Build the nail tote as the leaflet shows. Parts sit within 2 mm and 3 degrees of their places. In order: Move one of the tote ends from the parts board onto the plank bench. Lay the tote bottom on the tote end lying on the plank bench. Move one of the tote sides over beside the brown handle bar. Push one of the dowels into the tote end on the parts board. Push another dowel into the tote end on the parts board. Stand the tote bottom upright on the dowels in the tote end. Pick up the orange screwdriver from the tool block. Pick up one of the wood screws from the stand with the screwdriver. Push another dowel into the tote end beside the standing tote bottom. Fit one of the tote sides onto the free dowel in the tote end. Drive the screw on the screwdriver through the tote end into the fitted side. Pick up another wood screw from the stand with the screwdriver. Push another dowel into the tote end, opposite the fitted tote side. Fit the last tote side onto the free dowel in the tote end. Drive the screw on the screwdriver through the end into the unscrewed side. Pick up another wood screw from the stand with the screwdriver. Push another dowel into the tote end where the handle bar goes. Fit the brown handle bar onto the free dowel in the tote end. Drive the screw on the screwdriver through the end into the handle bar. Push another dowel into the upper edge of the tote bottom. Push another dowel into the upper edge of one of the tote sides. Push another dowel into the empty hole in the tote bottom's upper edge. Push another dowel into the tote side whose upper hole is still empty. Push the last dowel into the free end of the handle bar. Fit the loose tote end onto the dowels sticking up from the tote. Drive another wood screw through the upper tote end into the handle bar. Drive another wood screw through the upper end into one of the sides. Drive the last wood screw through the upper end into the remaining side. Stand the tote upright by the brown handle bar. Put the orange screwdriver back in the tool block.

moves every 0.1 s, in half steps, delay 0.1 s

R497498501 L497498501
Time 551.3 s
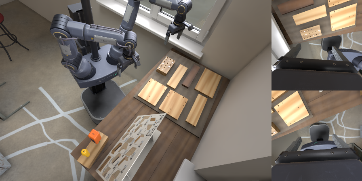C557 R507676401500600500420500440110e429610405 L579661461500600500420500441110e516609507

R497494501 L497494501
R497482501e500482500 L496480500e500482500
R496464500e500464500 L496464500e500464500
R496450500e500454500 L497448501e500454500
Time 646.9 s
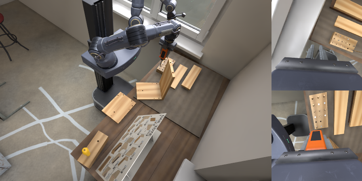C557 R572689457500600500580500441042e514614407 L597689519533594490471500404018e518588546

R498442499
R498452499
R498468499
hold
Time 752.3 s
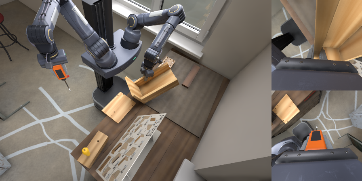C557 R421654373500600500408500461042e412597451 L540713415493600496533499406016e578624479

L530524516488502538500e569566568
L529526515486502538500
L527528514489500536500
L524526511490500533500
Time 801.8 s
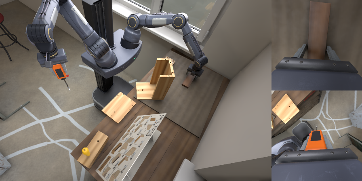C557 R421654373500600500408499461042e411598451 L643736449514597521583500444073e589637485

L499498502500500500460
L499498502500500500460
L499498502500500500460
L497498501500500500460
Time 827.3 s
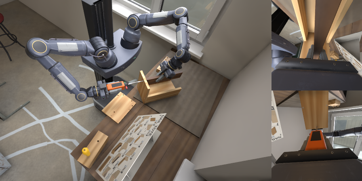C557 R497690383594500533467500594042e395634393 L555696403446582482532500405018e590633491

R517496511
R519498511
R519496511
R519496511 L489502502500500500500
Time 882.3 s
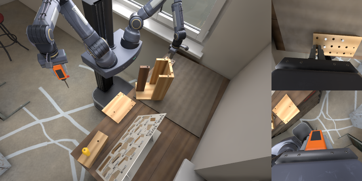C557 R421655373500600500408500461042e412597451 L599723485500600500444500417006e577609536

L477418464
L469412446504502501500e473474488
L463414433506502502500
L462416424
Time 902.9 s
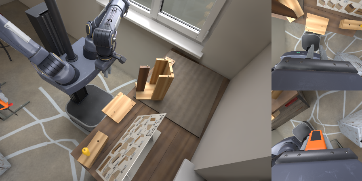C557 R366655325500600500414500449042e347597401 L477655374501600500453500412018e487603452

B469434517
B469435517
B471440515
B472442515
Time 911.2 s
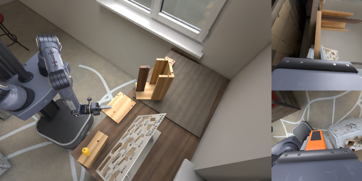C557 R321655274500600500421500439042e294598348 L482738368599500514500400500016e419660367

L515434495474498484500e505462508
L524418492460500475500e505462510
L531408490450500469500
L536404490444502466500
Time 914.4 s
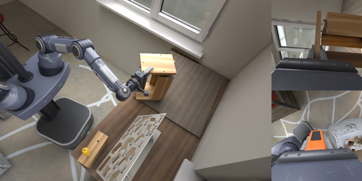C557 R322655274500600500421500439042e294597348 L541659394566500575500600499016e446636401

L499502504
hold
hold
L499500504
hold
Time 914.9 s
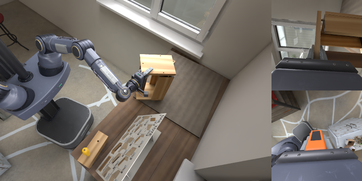C557 R321655274500600500421500439042e294597348 L541660394566500575500600499016e447637401

L499502504
L497504501
L497506501
L499504502
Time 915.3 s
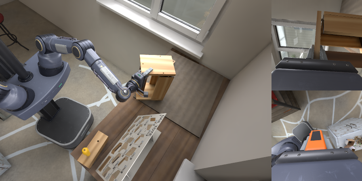C557 R321655274500600500421500439042e294597348 L541661394566500575500600500016e447637401

L499506504499502502500
L499508504499502504500
L500508504499500504500
L500510504496500505500
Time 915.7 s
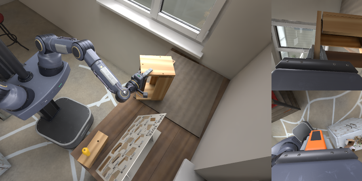C557 R321655274500600500421500439042e294597348 L540662394567500575500600500016e447637401

hold
L500510504
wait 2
L499506504499500504500
L499502504500500500500
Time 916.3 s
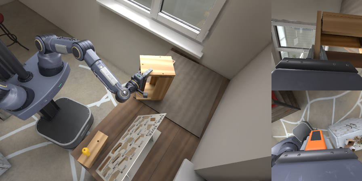C557 R321655274500600500421500439042e294597348 L540662394567500575501600500016e447638401

L499500504
hold
hold
L499498504500500500500
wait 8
L499498504500500500518
hold
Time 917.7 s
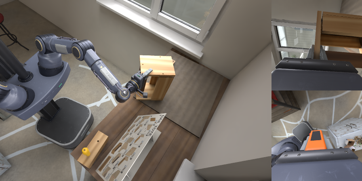C557 R321655274500600500421500439042e294597348 L540662394567499575501600500016e447638401

hold
hold
hold
hold
L492500497
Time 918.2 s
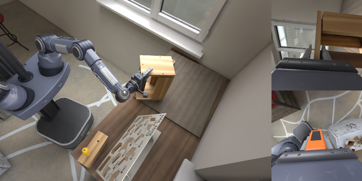C557 R321655274500600500421500439042e294597348 L540662394567499575501600500034e447637401

L483502487497500501500
L470500472
L455498454
L442498444497502503500
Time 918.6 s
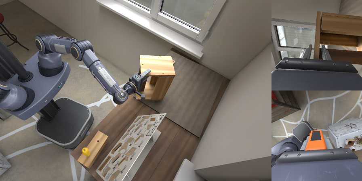C557 R321655274500600500421500439042e294597348 L536662390567500575500600499034e446637399

L435496446489504507500
L425490455477506515466
L416488462465508525500
L407484470458510533500e474414552
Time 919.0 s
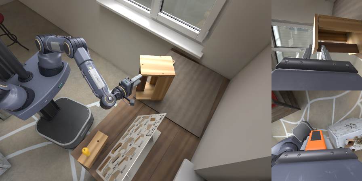C557 R321655274500600500421500439042e294597348 L522662378569513571492599489034e440630396

L400482469454512538500
L396484470451510540500
L393486467449506541500
L397488468449500539500
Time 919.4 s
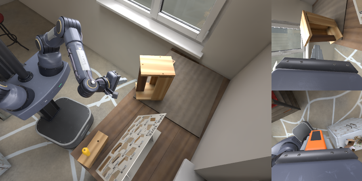C557 R321655274500600500421500439042e294597348 L504659372566548558469588463000e434613408

L397490466447496538500
L399492462450492537500
L401492457450488537500e498486535
L399490450452482538500e501492526
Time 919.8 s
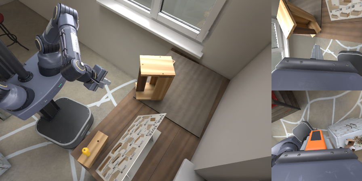C557 R321655274500600500421500439042e294597348 L481657363546583532449555434000e430605418

L397488443453478540500e503498516
L397484434459476540500e503502499
L400478431468476541500
L412476438475478538500
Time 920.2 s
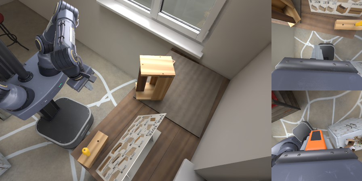C557 R321655274500600500421500439042e294597348 L460654350518598509451517415000e430604421

L437480457483484528500
L463486478491490518500
L484494492
hold
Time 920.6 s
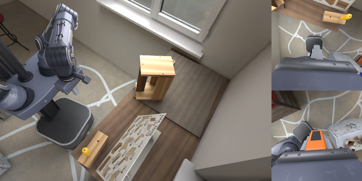C557 R321655274500600500421500439042e294597348 L448650342501600501458501409000e430605417

hold
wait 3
L500498504498500499500
hold
hold
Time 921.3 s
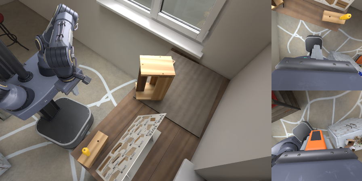C557 R321655274500600500421500439042e294597348 L448650342500600500458500409000e430605417

hold
B501501500
B503506499
B506512497
B510520495
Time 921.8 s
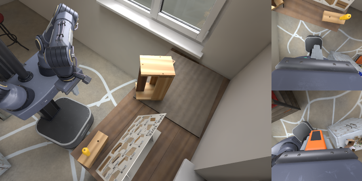C557 R322655274500600500421500439042e294597348 L448650342500600500458500409000e431605418

B513526493
B516532491
B520538490
B523543489
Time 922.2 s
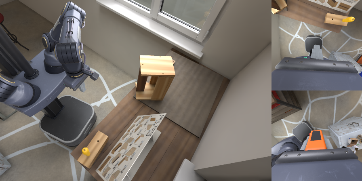C557 R328655283500600500420500441042e302597357 L456650348500600500456500410000e440605424

B525548487
L502500505 B527552486
B530557485
B532560485
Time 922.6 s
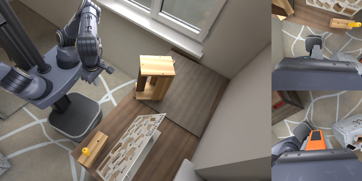C557 R340655297500600500417500444042e317597372 L471650358500600500453500412000e457605434

B533563484
B534565483
B535567482
B536568482
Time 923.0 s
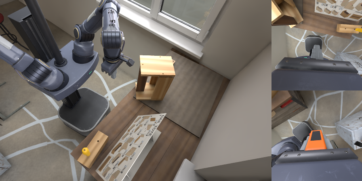C557 R358655316500600500415500447042e338597392 L491650370500600500449500414000e481605447

B536568482
B535566482
B535567482
B534564483
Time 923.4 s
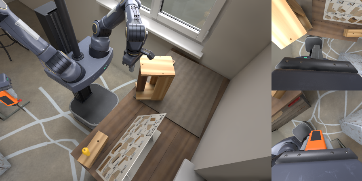C557 R378655335500600500412500452042e362597412 L514650383500600500445500417000e508605460

B533562484
B531558485
B528554486
B526549487
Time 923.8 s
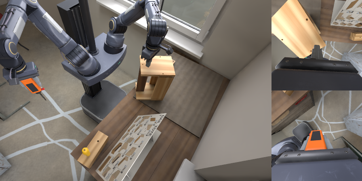C557 R398655352500600500410500456042e385597430 L536651394500600500441500419000e533605471

B523545488
B521540490
B518535491
B515529492
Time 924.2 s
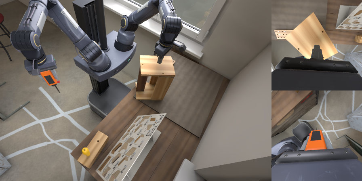C557 R413655364500600500409500459042e403597442 L552650401500600500438500421000e552605478

B511523494
B508516496
B505509498
hold
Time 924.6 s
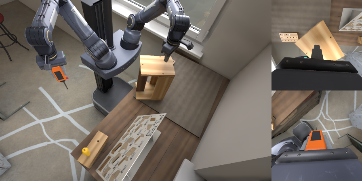C557 R421655370500600500408500461042e412597449 L560650404500600500437500422000e562605482

hold
hold
hold
hold
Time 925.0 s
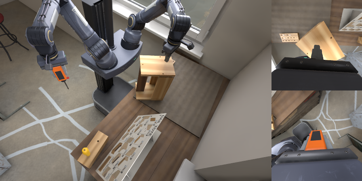C557 R421655371500600500408500461042e413597449 L561650404500600500437500423000e563605482

L514510486
L527520467
L537530452
L540532449
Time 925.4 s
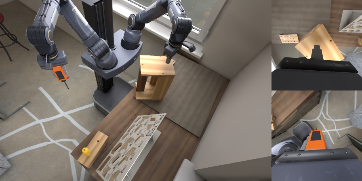C557 R421655371500600500408500461042e413597449 L564653401500600500437500423000e563607478

L533536457
L522534474
L510532489
L503530499
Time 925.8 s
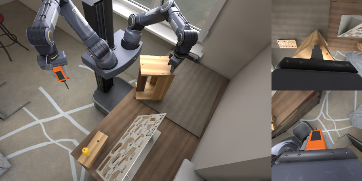C557 R422655371500600500408500461042e413597449 L571660392500600500437500423000e563614469

L502538501
L502544501
hold
L502542501
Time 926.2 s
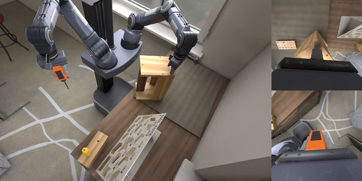C557 R421655371500600500408500461042e413597449 L571661392500600499437499423000e564615469

hold
hold
L502522501
L502504507
L501494526
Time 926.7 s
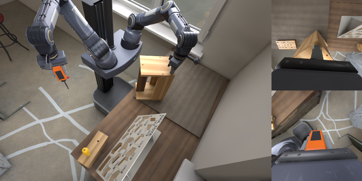C557 R421655371500600500408500461042e413597449 L571661392500600499437499423000e564615469

L500484551
L497484576e525462576
L495488588
L494496592
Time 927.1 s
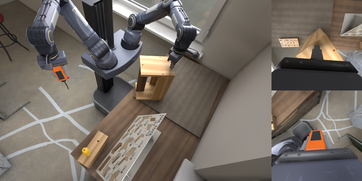C557 R422655371500600500408500461042e413597449 L571659402500600500437500423000e566610478

L495498588
L495506571
L498514552
L498524529
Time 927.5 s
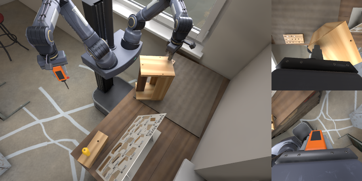C557 R421655371500600500408500461042e413597449 L570660418500600499437500423000e568602495

L500528511
L500536506
L500544506
L500544506
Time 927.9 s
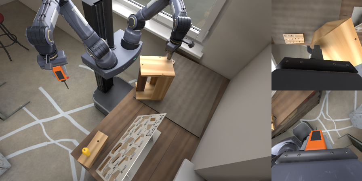C557 R421655371500600500408500461042e413597449 L570661420500600498437499423000e568601499

L500544504
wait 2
L500524504
L502506501
L502494484
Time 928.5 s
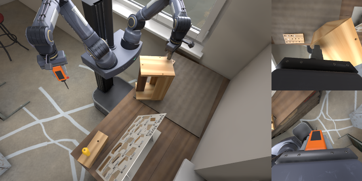C557 R421655371500600500408500461042e413597449 L570662420500600498437499422000e568601499

L504486461e505518453
L503484435e502526430
L503492418e498534414
L503498412
